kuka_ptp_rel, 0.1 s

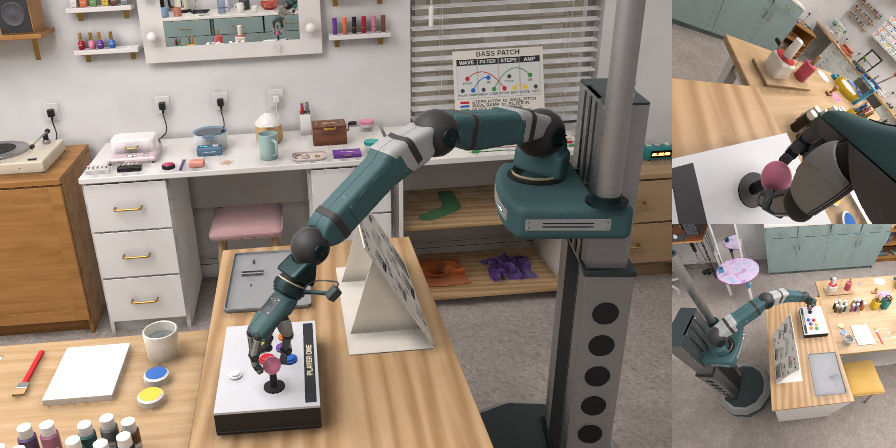R joints -41 72 50 21 0, 629 518 116, 0 0 -100, 75 66 0, 21, tips 16 23 124, 14 74 125, 6 44 70. Torso joints 726. Base. Camera 364 1611 899, 11 -91 -41, -99 -9 -5

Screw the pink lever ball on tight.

GRIP(21.5)
SET_thumb({thumb_x -7.3, thumb_y 2.2, thumb_z -0.3})
SET_index({index_x 7.1, index_y -1.9, index_z 0.0})
